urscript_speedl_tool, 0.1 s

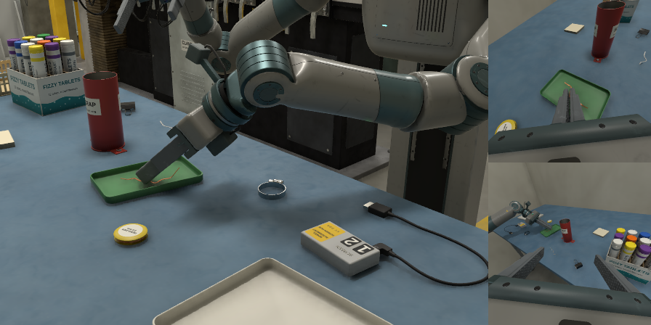R -222 200 1271, -15 47 -87, -92 25 29, 128. L -156 361 802, -70 67 26, 35 0 94, 4. Camera 383, -1 40 92, 100 2 0

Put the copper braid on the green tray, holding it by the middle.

speedl(in_tool([0.000, 0.000, 0.000, 0.00, 0.00, 0.00]), a=5) # right
rq_move(0) # right
speedl(in_tool([0.000, 0.000, 0.000, -0.01, -0.02, -0.01]), a=5) # left
rq_move(225) # left
